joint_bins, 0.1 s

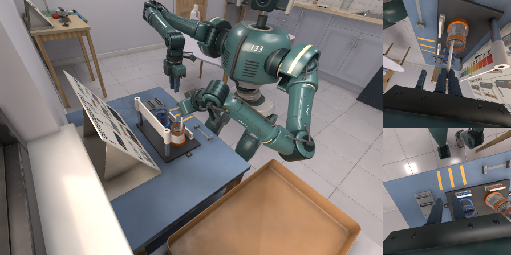R joints 114 51 -107 130 -77 82 -99, 335 -173 146, 0 0 -100, 9 100 0, 22. L joints 61 30 -49 103 94 -80 -32, 443 8 179, -6 -71 -70, 100 -8 0, 7. Torso joints 383. Base. Camera 818 428 599, -53 -52 -67, -74 67 7

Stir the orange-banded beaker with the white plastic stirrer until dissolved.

128 128 128 128 128 128 128 52 131 122 127 117 127 127 123 0 128 128 128 128
